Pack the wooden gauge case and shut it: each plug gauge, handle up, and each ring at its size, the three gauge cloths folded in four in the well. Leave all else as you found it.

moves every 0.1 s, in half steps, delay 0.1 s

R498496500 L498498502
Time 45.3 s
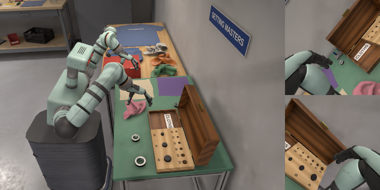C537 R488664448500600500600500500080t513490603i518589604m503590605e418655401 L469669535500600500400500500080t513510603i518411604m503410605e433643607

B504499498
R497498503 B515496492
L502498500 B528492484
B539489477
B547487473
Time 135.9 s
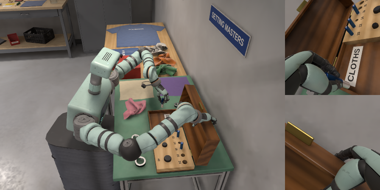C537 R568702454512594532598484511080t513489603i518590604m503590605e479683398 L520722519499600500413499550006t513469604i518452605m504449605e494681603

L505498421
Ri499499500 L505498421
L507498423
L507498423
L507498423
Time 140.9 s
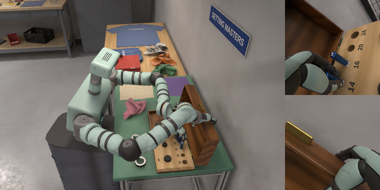C537 R568703454512594532598484511080t513489603i518591603m503590605e479683398 L540737458504600500413504550006t514469604i518452605m504450605e511693544

Ri500501499
hold
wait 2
Lt501485494i499509496m500508496
Lt500494498i499503499m500503499
Ri499500499 Lt500501500i500499500m500499500
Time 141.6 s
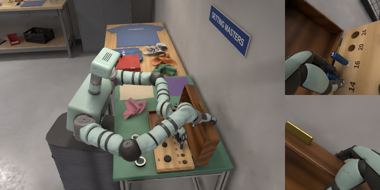C537 R568703454512594532598484511080t513489603i518591603m503590605e479683398 L540737458504600500413504550006t514470604i518452605m504450605e511693544

Ri499500499 Lt500501500i500499500
Ri499500499 Lt500501500i500498500m500498500
Ri500501499 Lt500502500i500498500m500498500
Ri500501499 Lt500506500i500495500m500495500
Lt499510500i500490500m500490500
Li500492500m500493500
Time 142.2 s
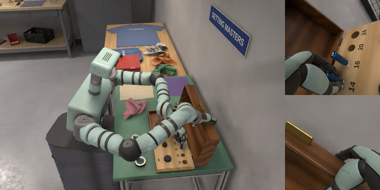C537 R568703454512594532598484511080t513489603i518591604m503590605e479683398 L540737458504600500413504550019t514476605i518445605m504443605e511693544

Lm499497500
Lm499500500
hold
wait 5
L496484501
L496470501
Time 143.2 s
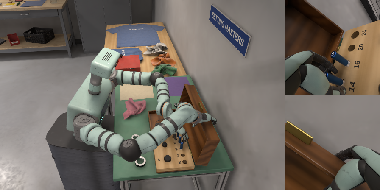C537 R568703454512594532598484511080t513489603i518591604m503590605e479683398 L540737458504600500413503550029t513482605i518440605m503440605e511693544

L498464502
L498464502
L498464500
L496466501
Ri500500499 L497478503
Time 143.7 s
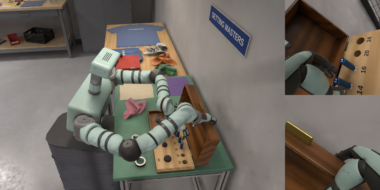C537 R568703454512594532598484511080t513489603i518591603m503590605e479683398 L540728457504600500413504550029t513482605i518440605m503440605e510689544

Ri500500499 L498490502
Ri500500499
Ri499500499
Ri499501499 L495496503
L477490524498500502500
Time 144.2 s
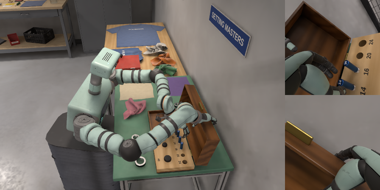C537 R568703454512594532598484511080t513489603i518591604m503590605e479683398 L540726458504600500413504550029t513482605i518440605m503440605e510687544

L457484545499500504500
L451482556501500506500
Ri500501499 L457484561501500506500
Ri500501499 L466488567
Ri500501499 L475490571500502502500
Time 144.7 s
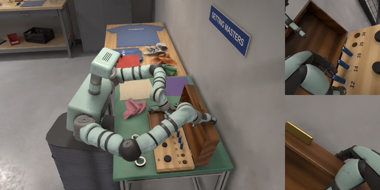C537 R568702454512594532598484511080t513489603i518591604m503590605e479683398 L529723473501600499413501550029t513482605i518440605m503440605e510683560

Ri500501499 L480492572
Ri500501499 L482494576500502502500
Ri500501499 L485494577
Ri500501499 L487494577502502502500
Ri500501499 L487496577502504502500
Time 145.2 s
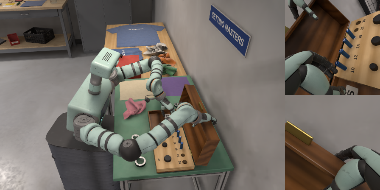C537 R568702454512594532598484511080t513489603i518591604m503590605e479683398 L525722493501600499415501552029t513482605i518440605m503440605e506682581

Ri500501499 L485496577
Ri500501499 L485494577500502502500
Ri500501499 L486494575502504502500
Ri500501499 L486494575
Ri500501499 L487494577
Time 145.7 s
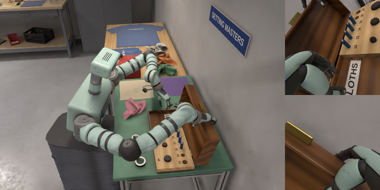C537 R568702454512594532598484511080t513489603i518591604m503590605e479683398 L522721514500600499416501554029t513482605i518440605m503440605e495682602

Ri500501499 L489494576500502500500
L491494576500504500500
Ri500501498 L495494577502506502500
L501494576502506502500
R496496499 L505494575500506500500
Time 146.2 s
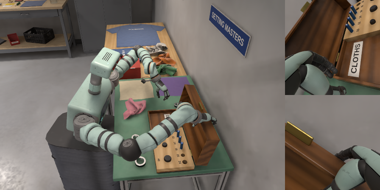C537 R568702454512594532598484511080t513489603i517591604m503590605e479683398 L520720534500600500418500557029t513482605i518440605m503440605e480681617

R492494500500500498500i501502498 L507492574500506500500
R485492499501500496500i501502498 L511492567500504502500
R477488497501500496500i501502498 L517494556500504502500
R470486496501500494500i501501499 L525496539
R464484496502500491500i501501499 L535496527
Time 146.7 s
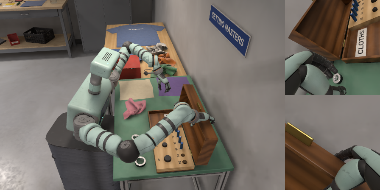C537 R564701454515593533597480511080t513489603i518591603m503590605e476683394 L525719553499600499421500561029t513482605i518440605m503440605e461677625

R458484495504498489500 L537498518
R454486494504498489500i500501499 L538498514
R449488493504498489500 L538498512
R449490493504498489500i500502498 L539498510
R449492493503500487500i500502498 L541498507502498498500
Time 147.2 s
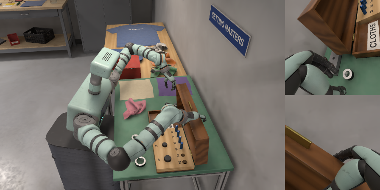C537 R552697452526590536594469511080t513489603i518590604m503590605e466684384 L536719557499600499421500561029t513482605i518440605m503440605e467680624

R452496495503500487500i500502498 L540498505
R450498495503498487500i500502498 L540498503
R450502495503498487500i499503498 L541498501
R450508495503498487500 L541498499500498498500
R452512495503498487500 L540500497500496498500
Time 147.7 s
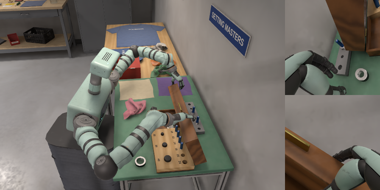C537 R539698451538584538589456510080t513489603i518590604m503590605e454685376 L549720558499600499420500560029t513482605i518440605m503440605e475684621

R454516494506498488500i500503498 L542500497
R457522493506498488500 L542498495502498500500
R462526494506496488500 L535498490
R464528496508496488500i501500500 L527500484500496498500e526504480
R467526497506496488500i500499500 L521500475
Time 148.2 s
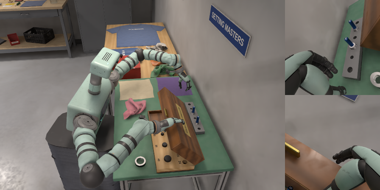C537 R528704450547577544583444509080t513488603i518590604m503590605e442689370 L559721556499600500419500558029t513482605i518440605m503440605e484687615

R470526496506496490500t499502501 L521500465500496498500
R479522497505496493500 L522502454
R485516497503498493500 L525504447502496500500
R490508500t499502501 L524504441502494498500
R494502499e502520500 L519504438500494498500
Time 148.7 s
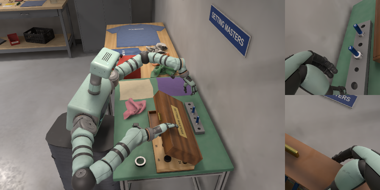C537 R523710449551572547578438509080t513488603i517586605m503590605e436693368 L566722543500600500416499555029t513482605i518440605m503440605e494689606

Rt499503501e504520499 L514502437
R498498500 L510502434500498498500
L506502435500496498500
Rt499503501 L504500436
L504500436500498500500
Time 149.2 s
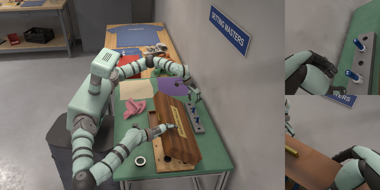C537 R522710449551572547578439509080t513488603i517586605m503590605e436695368 L570724524500600500415500552029t513482605i518440605m503440605e503690593

Rt500504501 L505502433500498500500
L505502433500498498500
L504502436500496498500
L503504442
Rt499503501 L503506448
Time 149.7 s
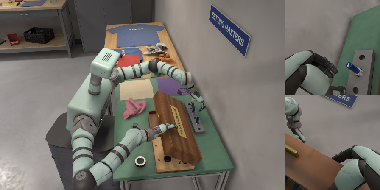C537 R522710449551572547578439509080t513490603i517586605m503590605e436695368 L572725508500600500413499550029t513482605i518440605m503440605e508690581

L499506461
L498510474
L499508486
L499504494
L498500498
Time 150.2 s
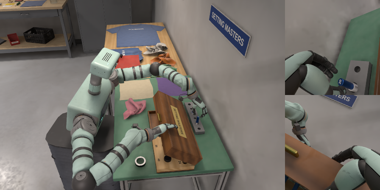C537 R522710449551572548578439509080t513490603i517586605m503590605e436695368 L572728499500600500413500550029t513482605i518440605m503440605e510691572

hold
hold
L498502502
L498508502
L498512502
L498516502
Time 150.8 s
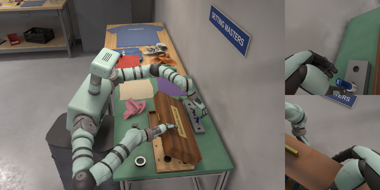C537 R522710449551572548578439509080t513490603i517586605m503590605e436695368 L572730499500600500413500550029t513482605i518440605m503440605e511693572

L498520502e501508496
Rt498502500 L498522502
L498520502
L498518502
L498514500
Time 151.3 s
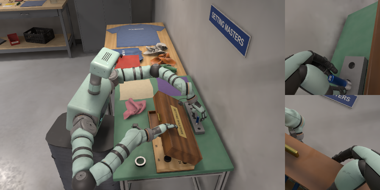C537 R522710449551572548578439509080t512490603i517586605m503590605e436695368 L573736499500600500413500550029t513482605i518440605m503440605e510695572

L498510500
Rt500502500
L497498503
hold
Rt500502501
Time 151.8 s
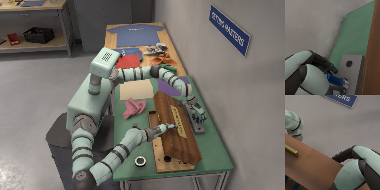C537 R522710449551572548578438509080t512491603i517586605m503590605e436695368 L573738499500600500413500550029t513482605i518440605m503440605e511696572

Rt500503501
Rt501504501 Lt500495500i500503500m500503500
Lt500494500i500505500m500504500
Lm500504500
Lt500495500i500505500m500504500
Rt500501500 Lt500496500i500505500m500504500
Lt499496500i500505500m500504500
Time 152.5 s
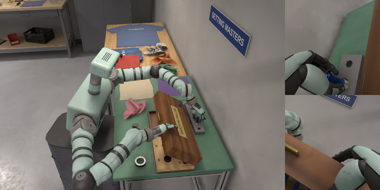C537 R522710449551572548578439509080t513494604i517586605m503590605e436695368 L573738499500600500413500550017t513475605i518446605m503445605e511696572

Lt499496500i500505500m500504500
Rt500501500 Lt500495500i500505500m500504500
Lt500495500i500505500m500504500
Lt500498499i500501499m500501500
Lt501491497i499505498m500502499
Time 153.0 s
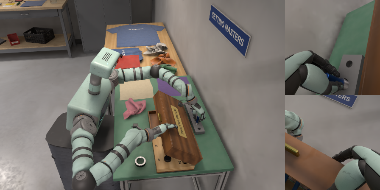C537 R522710449551572548578438509080t513494603i517587605m503590605e436695368 L572738499500600500413500550009t513472605i518451606m503450605e511696572

Lt502483494i499510496m500504498
Lt502479492i499513495m501506497
hold
Lm501509496
hold
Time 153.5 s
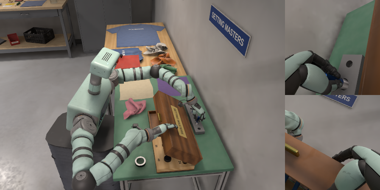C537 R522710449551572548578438509080t513493603i517587605m503590605e436695368 L573738499500600500413500550004t513468604i519455604m504448605e511696572

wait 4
Rt501502500
hold
hold
hold
Lm500511495
hold
hold
hold
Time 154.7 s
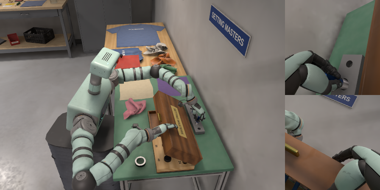C537 R522710449551572548578438509080t514494603i518588605m503590605e436695368 L573738499500600500413500550002t513467604i518457604m502448605e511696572

Li499506498m502512495
hold
Rt500501501
hold
hold
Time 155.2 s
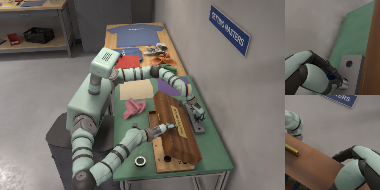C537 R522710449551572548578438509080t513493603i518588605m503590605e436695368 L573738499500600500413500550001t513467604i518458604m503448606e511696573

hold
Rt500502500
Li499504498m501513493
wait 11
Rt499502500 Li499503499m501514493
hold
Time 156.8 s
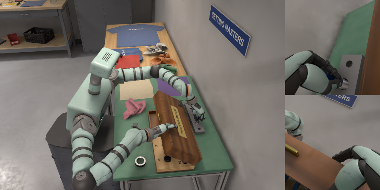C537 R522710449551572548578438509080t513493603i518588605m503590605e436695368 L573738499500600500413500550001t513467604i518458604m503448605e511696572

hold
hold
hold
hold
hold
Rt500501501
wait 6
Lt501484493i499502499m501515492
Rt501502500
hold
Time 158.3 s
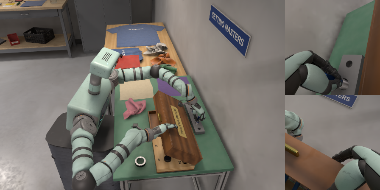C537 R522710449551572548578439509080t513493603i518588605m503590605e436695368 L572738499500600500413500550001t513467604i518458604m502448605e511696572

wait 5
Rt500501500
Lt500485494
hold
hold
hold
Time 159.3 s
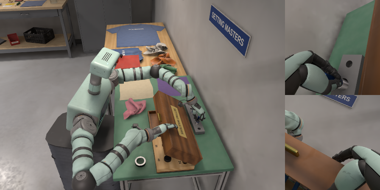C537 R522710449551572548578438509080t514494603i518588605m503590605e436695368 L572738499500600500413500550001t513467604i518458604m502448605e511696572

hold
Lt500490497i500501500m502509496
Lt500498500i500501500m500502500
Rt499501501 Lt500501500i500499500m500499500
Lt500501500i500498500m499499500
Lt500502499i500497500m500498499
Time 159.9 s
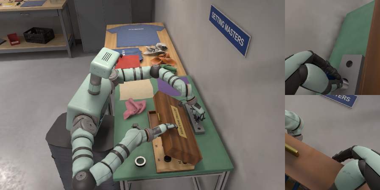C537 R522710449551572548578438509080t513493603i518588605m503590605e436695368 L573738499500600500413500550004t512469604i518458604m502447606e511696572

Rt500502500 Lt500502499i500496500m500498499
Lt500509500i500488501m500493500
Lt500509500i500486501m501492500
Lt500508501i500489501m501496500
Lm502500500
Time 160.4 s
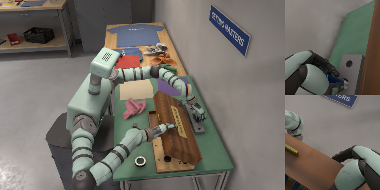C537 R522710449551572548578439509080t513493603i518588605m503590605e436695368 L573738499500600500413500550019t512476604i518447605m502441605e511696572

Lm501502500
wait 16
Rt501501501
hold
hold
L499496504t501495500i500503500m500504500
L499496506t501494500m500505500
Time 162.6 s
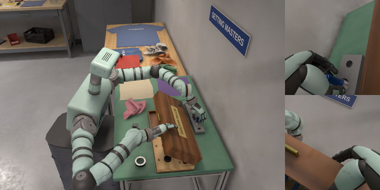C537 R522710449551572548578438509080t514492603i518588605m503590605e436695368 L573738499500600500413500550024t512479605i518442605m503442605e510696573

Rt500502500 Li500504500m500505500
Lt500495500i500504500m500505500
L498498502t500495500i500504500m500505500
Lt500495500i500504500m500505500
Rt500501500 Lt500496500i500504500m500505500
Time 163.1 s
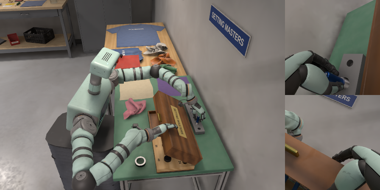C537 R522710449551572548578438509080t513493603i518588605m503590605e436695368 L573738499500600500413500550010t513472605i518448605m503449605e510696573

Lt500499499i500501500m500502500
Lt500493498i499503499m500501499
Lt501486495i499506498m500503498
Lt501482493i499509496m501504497
Lm501505498
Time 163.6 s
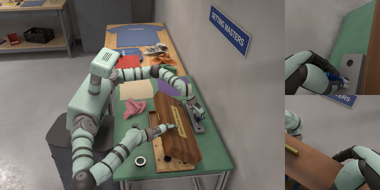C537 R522710449551572548578438509080t513493603i518588605m503590605e436695368 L573738499500600500413500550007t513469604i518449605m503450605e510696573

Lt501485494i499510496m501506497
hold
Lt501486495
hold
Rt499501500
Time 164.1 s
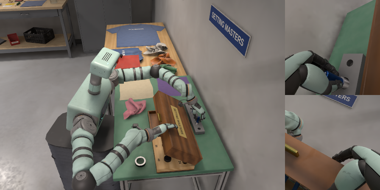C537 R522710449551572548578438509080t513493603i518588605m503590605e436695368 L573738499500600500413500550007t513469604i517449605m504450605e510696573

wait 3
Rt500501500
hold
L498488502
L497478503
L497474503
L498474500
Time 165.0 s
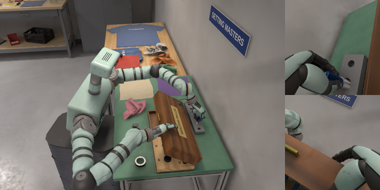C537 R522710449551572548578438509080t513493603i518588605m503590605e436695368 L573735499500600500413500550007t513469604i517449605m504450605e510694573

L498482500
hold
hold
hold
L497462505
L497432507
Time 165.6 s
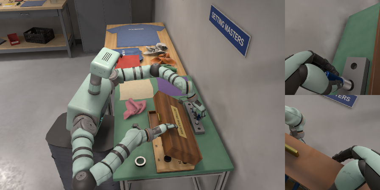C537 R523710449551572548578438509080t513493603i518588605m503590605e436695368 L573732499500600500413500550007t513469604i517449605m504450605e510692573

L496434517
L495448530
L493464549
L492480565
Rt500501500 L490490574
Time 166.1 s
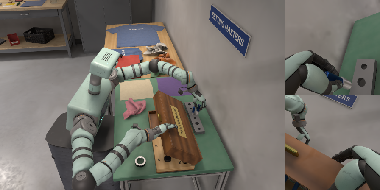C537 R522710449551572548578438509080t513493603i518588605m503590605e436695368 L572719506500600500413500550007t513469604i517449605m504450605e508687578

L489494578
L490496580
L489498578
L489498578e472498549
L487498577e466496551
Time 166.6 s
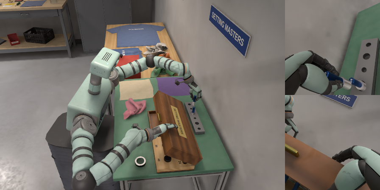C537 R522710449551572548578438509080t513493603i518588605m503590605e436695368 L569718529501600500414501550007t513469604i517449605m504450605e499687598

R500494500 L482496576500504502500
R502492502 L479496577500506502500
R507486503498500502500 L474496576500508500500
R513478503497502507500 L471496570500510500500
R521472503496504509500 L463498554500508502500
